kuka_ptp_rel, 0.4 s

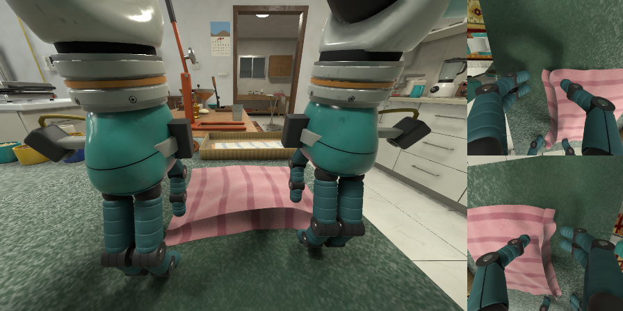R joints 101 56 -81 137 72 -85 -75, 361 -97 29, 16 -1 -99, -99 0 -16, 46, tips 0 -32 146, 12 31 147, -12 31 147. L joints 133 47 -113 138 -105 58 120, 333 76 27, 13 -1 -99, 99 0 13, 47, tips 0 33 146, 12 -31 147, -12 -31 146. Torso joints 397. Base. Head 0 22. Camera 190 0 180, 93 0 -38, 0 -100 0

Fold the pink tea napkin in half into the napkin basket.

R: PTP_REL {A1 -0.28, A2 0.05, A3 0.53, A4 -0.11, A5 3.05, A6 0.42, A7 -0.79}
R: GRIP(46.8)
L: PTP_REL {A1 -0.41, A2 0.49, A3 0.49, A4 -0.69, A5 3.78, A6 -1.06, A7 -3.07}
L: GRIP(46.4)
